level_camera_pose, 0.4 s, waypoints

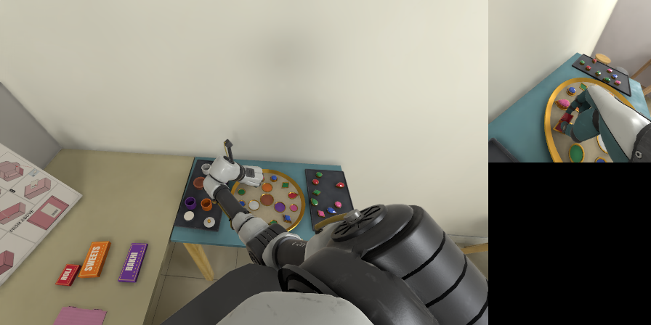R 31 726 521, -2 94 34, 100 -1 7, 8, tips 15 31 124, 16 62 125, 7 45 63, -11 42 56, -22 42 51. Base. Head -36 50. Camera 1547, 0 77 64, 100 0 0
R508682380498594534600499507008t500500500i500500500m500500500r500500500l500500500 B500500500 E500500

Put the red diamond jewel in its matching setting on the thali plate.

R505684380497594535600500508000t501512496i502488496l501499501
